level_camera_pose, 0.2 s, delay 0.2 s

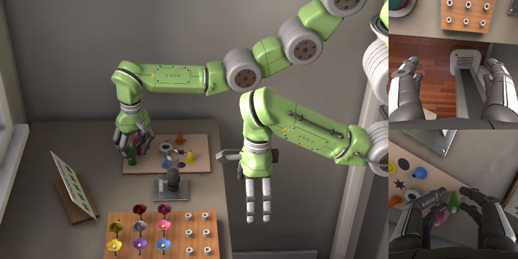R -170 1096 1343, 0 100 0, -84 0 -54, 24, tips 18 -20 146, 18 20 147, -18 21 146, -18 -20 147. L 142 961 1010, 0 100 0, -8 0 100, 126, tips 18 74 147, 18 -74 147, -18 -74 147, -18 74 147. Base. Camera 1168, 0 60 80, 100 0 0
R457774586500600500416500446024t500500500i500500500m500500500r500500500 L536740503500600500492500600126t500500500i500500500m500500500r500500500 B500500500

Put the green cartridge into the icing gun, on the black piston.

R457774586500600500416500446000t500508497i500488495m500487495r500512495
